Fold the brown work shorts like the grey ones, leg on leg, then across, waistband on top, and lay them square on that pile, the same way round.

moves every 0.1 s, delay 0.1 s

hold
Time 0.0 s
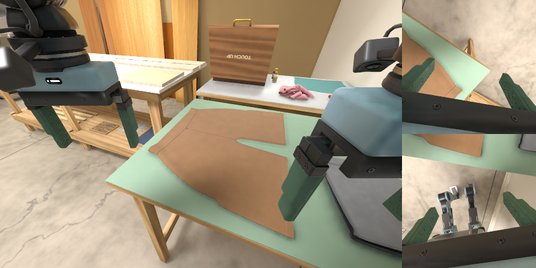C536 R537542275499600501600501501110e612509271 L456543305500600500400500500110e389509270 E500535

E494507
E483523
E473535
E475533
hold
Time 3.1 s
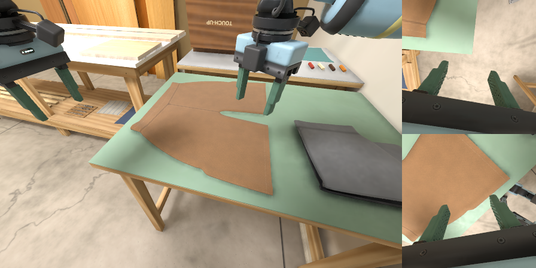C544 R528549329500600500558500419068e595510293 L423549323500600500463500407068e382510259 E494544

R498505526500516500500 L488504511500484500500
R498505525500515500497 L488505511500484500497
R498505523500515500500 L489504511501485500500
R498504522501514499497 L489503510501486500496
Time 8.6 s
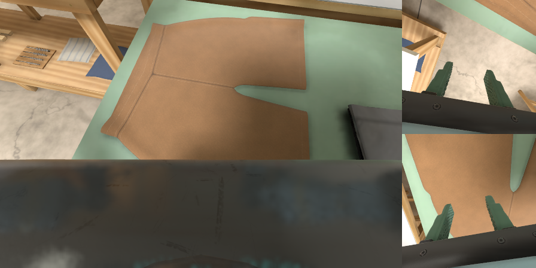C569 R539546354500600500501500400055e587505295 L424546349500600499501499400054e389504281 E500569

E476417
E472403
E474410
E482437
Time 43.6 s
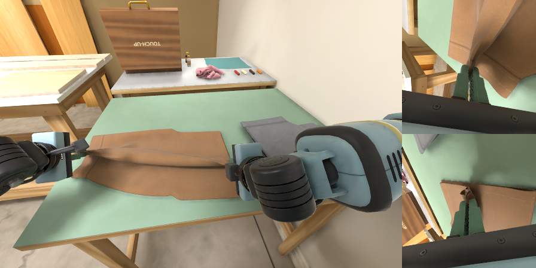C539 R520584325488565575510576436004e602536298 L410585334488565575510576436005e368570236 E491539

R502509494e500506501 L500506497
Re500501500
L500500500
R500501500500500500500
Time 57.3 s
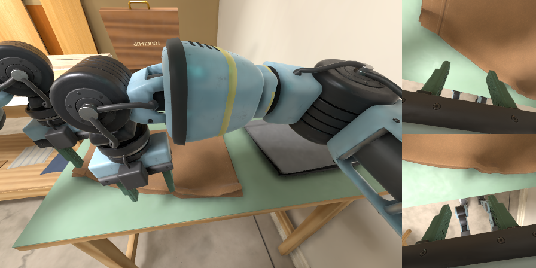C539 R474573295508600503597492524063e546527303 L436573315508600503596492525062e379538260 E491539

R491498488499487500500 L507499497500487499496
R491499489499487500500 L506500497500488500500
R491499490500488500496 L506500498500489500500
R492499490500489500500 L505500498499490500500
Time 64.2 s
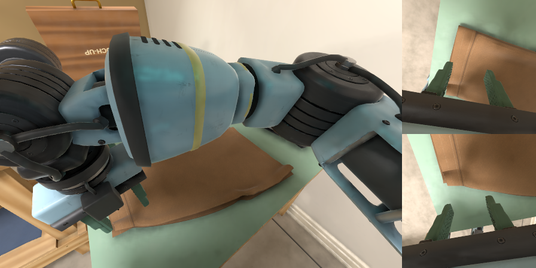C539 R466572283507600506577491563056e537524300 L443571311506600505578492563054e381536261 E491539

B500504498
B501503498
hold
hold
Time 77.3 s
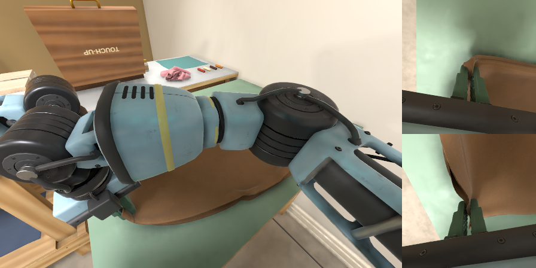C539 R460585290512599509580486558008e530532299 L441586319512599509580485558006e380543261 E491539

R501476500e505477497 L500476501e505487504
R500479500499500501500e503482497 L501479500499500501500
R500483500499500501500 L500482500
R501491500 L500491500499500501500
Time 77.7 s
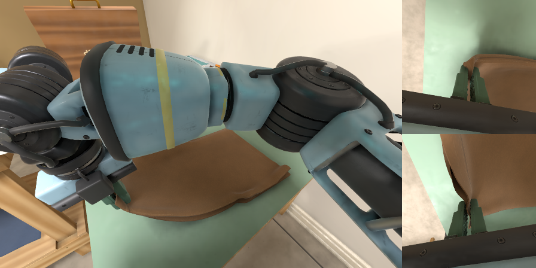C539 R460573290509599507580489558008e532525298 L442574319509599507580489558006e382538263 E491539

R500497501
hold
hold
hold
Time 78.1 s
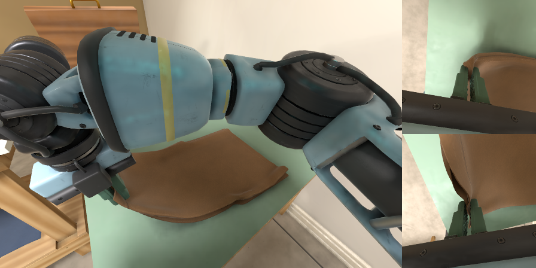C539 R460571290509599506581489558008e532523298 L442571319508599506581490558006e383536264 E491539

hold
R499493499500500501500 L500493500
R499486499499500502500 L499486500500500501500
R499481499498500502500 L499481499499500502500
R499479499498500502500e503484496 L499478499498500502500
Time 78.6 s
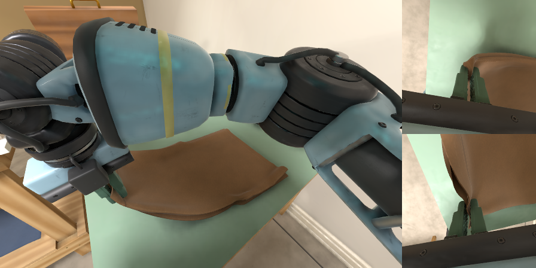C539 R460568290507600506581491558008e532522297 L441569319508600506581490558006e384535264 E491539

R499476499499500502500e505477494 L498476499498500503500e508480501
R499474499498500503500e503480494 L498474498498500503500e506473500
R498472498498500503500e502487495 L499472498498500503500e507469498
R498471499498500503500e500489495 L498471499498500503500e508471498
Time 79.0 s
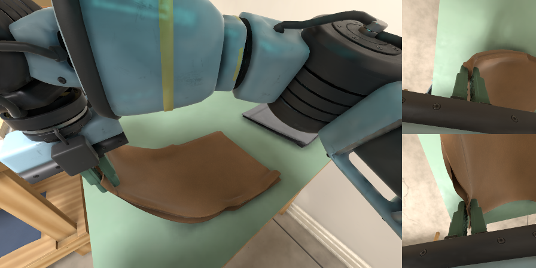C539 R459559290505600504581494559008e534515295 L441560319504600503581495559006e386527265 E491539

R497471499498500503500 L498470499498500503500e510472497
R497470499498500503500 L498470499498500503500e511474497
R498469498497500504500 L498470498498500503500e512478499
R498470498497500504500 L497470498498500504500
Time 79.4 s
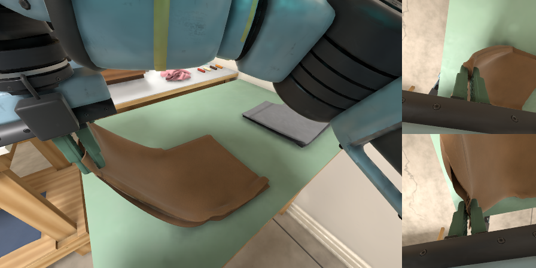C539 R458544289499600500581501559008e534509293 L440545318499600499581501559006e391514264 E491539

R498472498498500503500 L497472498498500504500
R497474498498500503500 L498474498497500503500
R497476499498500503500 L498475499498500503500e514481498
R498477499498500503500 L498477499498500503500e514475493
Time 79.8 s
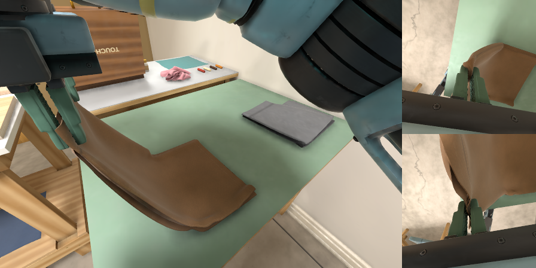C539 R457532288494600496581507559008e533505290 L439532317494600496581507558006e396507264 E491539

R499480499498500502500 L498480498498500503500e513476492
R499484499498500502500 L498484499e511481493
R499491499 L499491500500500501500e507489495
hold
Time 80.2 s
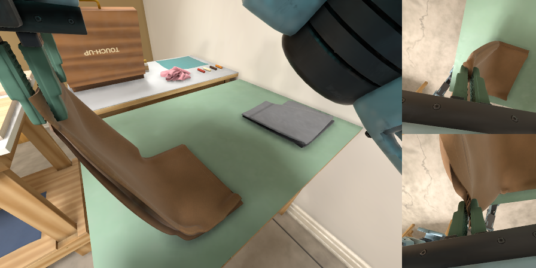C539 R457524288491599493580511559008e532502288 L438524317491599493580512558006e402497261 E491539

L500500500
hold
hold
hold
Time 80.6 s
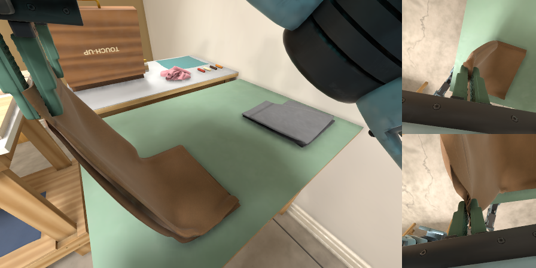C539 R457522288490599493580512558008e532501287 L438523317490599493580512558006e403496261 E491539

hold
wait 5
R499507501 L500507501
R499515502 L499515502
R500519503 L499520503499499500500
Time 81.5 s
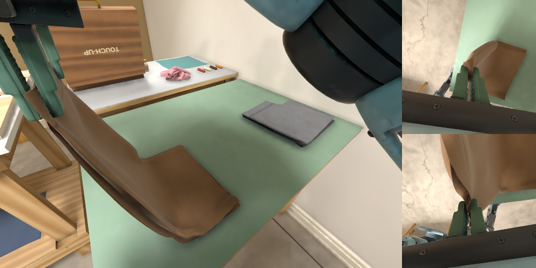C539 R456523288490599493580512558008e532502288 L438523317490599493580512558006e402497261 E491539

R501521504500499500500 L500521503
R502521505 L501520504
R503521505 L502520505501499500500
R505519507500499500500 L504520507
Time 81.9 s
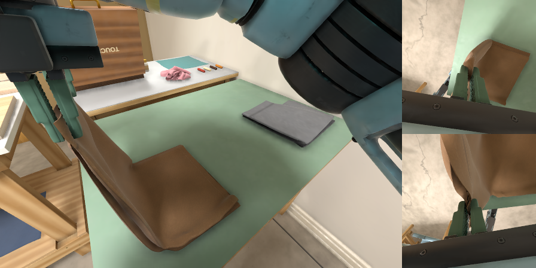C539 R457531289491599493580512559008e534507292 L438532318490599493580512559006e400501262 E491539

R508518510 L507518509
R513517513 L512516513500499500500
R518516516500499500500 L517515516
R520516518 L520516517500499500500
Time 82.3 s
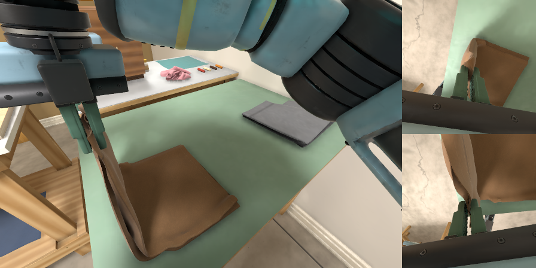C539 R460541294491599493579512560008e539512296 L441541323491599493579512560006e401504266 E491539

R521517518499499500500e523510510 L520517518
R520519517e523510509 L518519517500499501500
R519520516500499500500 L517520516
R518521515 L517521515500499500500
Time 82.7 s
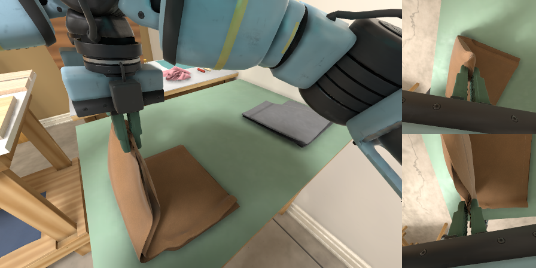C539 R469549302490599492578512561008e548517301 L450549330490599493578512561006e410508273 E491539

R518522515500499500500 L517521515
R518522515 L517522515501499500500
R518522515500499500500 L517522515
R518521514 L517521515
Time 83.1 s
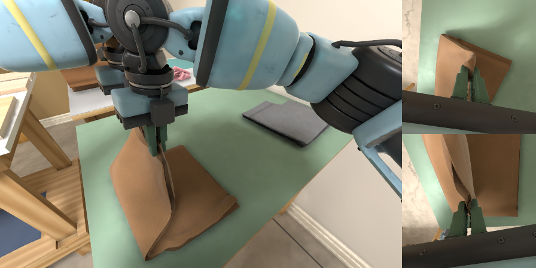C539 R477558309491599492578512562008e557523304 L457559337490599492577512562006e418513278 E491539

R517521514500499499500 L516521514501499499500
R516521513 L516521513
R516520513 L515520513
R516520512501499500500 L515520513
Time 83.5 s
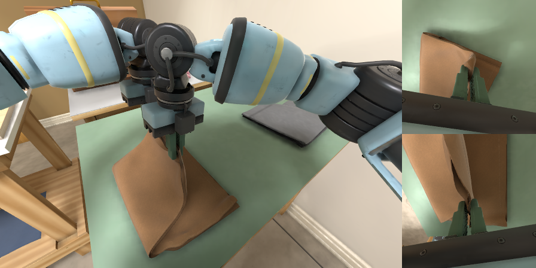C539 R483567315491599492577512563008e564529306 L464567342491599493577511563006e427519282 E491539

R515519512 L514519512501499500500
R514519511500500499500 L512518511
R512517510 L511517511501500499500
R511516509501500499500 L511516510501500499500
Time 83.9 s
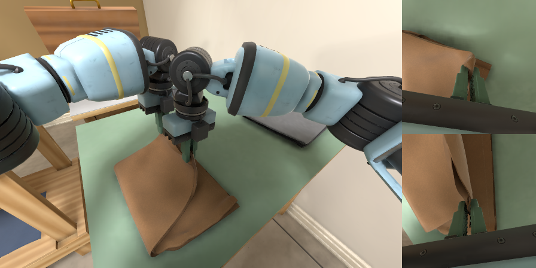C539 R490575320492599493576511564008e570534306 L470576348492599494576511564006e437525285 E491539

R510515508e507504500 L510515509
R509514507e506504500 L509514508
R508511506e505504500 L508512507501500500500
R505507503 L504506504
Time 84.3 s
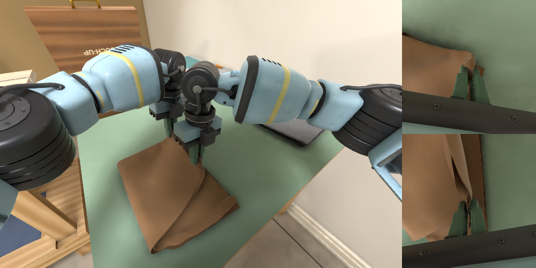C539 R495582325493600494576509564008e574537306 L475583352493600494576509564006e446531286 E491539

hold
R500500500500500499500
L500500501
hold
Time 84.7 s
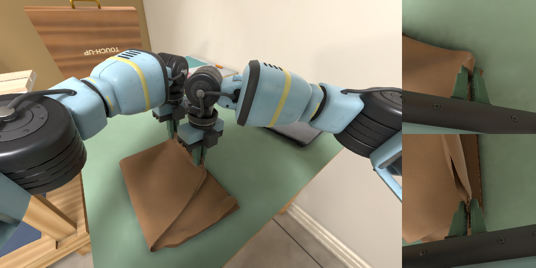C539 R497585326493600494576509564008e574538306 L476585353493600495576509564006e448533286 E491539

hold
R503502502501500499500 L503502502501500498500
R506505504503500497500 L506505504503500496500
R508508505504500496500 L507507506504500496500
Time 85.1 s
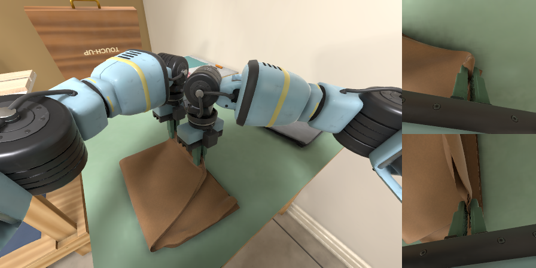C539 R497585326494600495577508564008e574538306 L477586354494600495577508564006e448533286 E491539

R508508505503500495500 L508508506504500496500
R508508505503500495500 L508508506504500495500
R507506504503500496513 L507507505503500495514
R507503504503500496500 L506503505503500496500
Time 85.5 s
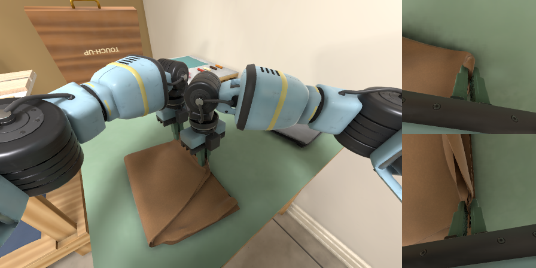C539 R500589329501600501577499564008e574538306 L480589356501600501577499564006e445534287 E491539

R507501505503500496516 L507500505503500497520
R505499505503499497500 L506499505503500497500
R505498504503499497512 L505499505503500496512
R505498504503500496500 L505499504503500496500
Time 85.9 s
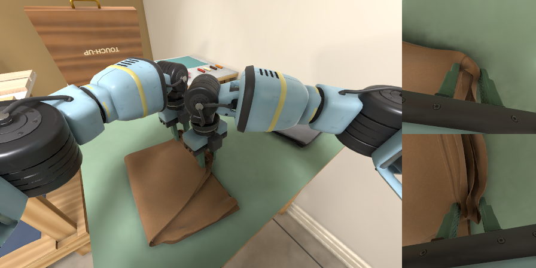C539 R503589331506600505576492564033e575537306 L483590358506600505577492564033e444535287 E491539

R505499504503501496500 L505499504503500497500
R503499503
L501499501500500499500
R500500500
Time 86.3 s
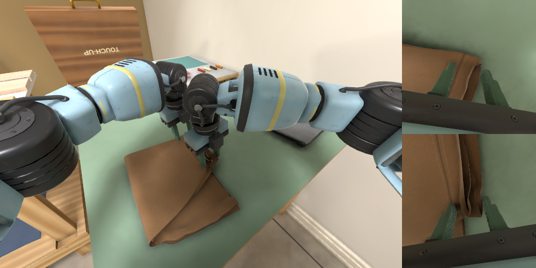C539 R505589332511599509576486563045e574536306 L485589360510599509576486563045e443535287 E491539

hold
hold
R501503501501499499500 L502503501501500499500
R504506503 L504506502
R507506505502500497500 L507506506503500497500
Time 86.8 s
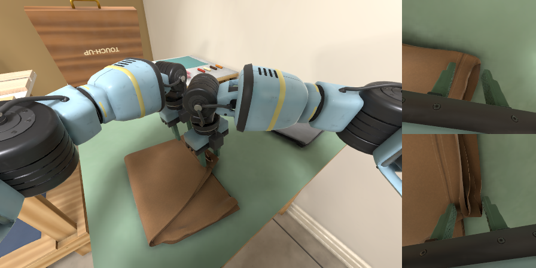C539 R505589332511599509576486563045e574536306 L485589360511599509576486563045e443535287 E491539

R511504509504501495500 L511504509504500495500
R512503510505500494500 L511503510505500494500
R513503510506500493500 L512502510506500494500
R514501511506500493500 L512501511506500493500
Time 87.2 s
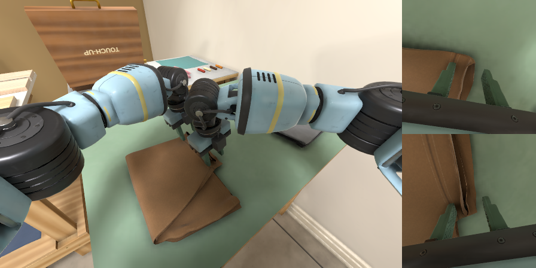C539 R509591336518597515575477563045e574536306 L490592364518597515575477562045e444537287 E491539

R514501511506500493500 L513500511505500493500
R513502510505500493500 L512499510505500494500
R511501509504500494500 L510498509505500495500
R509497507503500495500 L507494507503500496500
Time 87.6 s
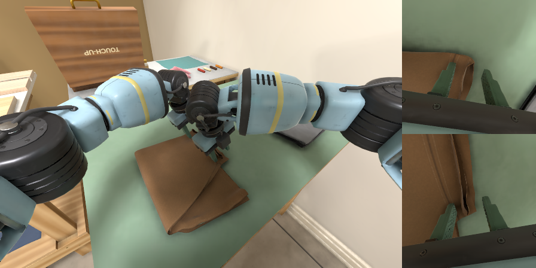C539 R515590340527594523572465560045e574534306 L495592368527594523572465560045e444539287 E491539

R506491504502500497505 L505488504502500498505
R500480498500500500500 L499479497499500501500
R493472491497500504511 L493472490497500504510
R487473486495500507500 L487472486495500506500
